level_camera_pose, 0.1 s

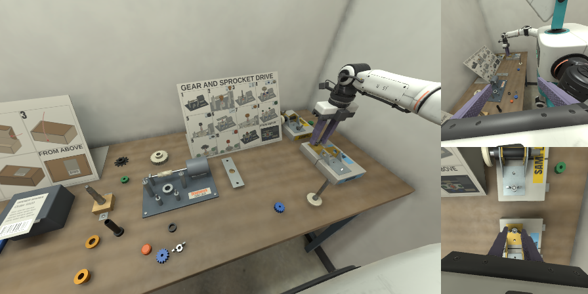R 399 437 500, 0 100 -1, 99 0 14, 36. L -313 118 -20, 76 45 46, 51 2 -86, 128. Base. Head -17 43. Camera 1362, 0 69 73, 100 0 0
R600609375500600499599500514036 L422529245576545546551502414128 B500500500 E500500

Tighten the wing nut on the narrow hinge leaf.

R600609376500600499594500466000
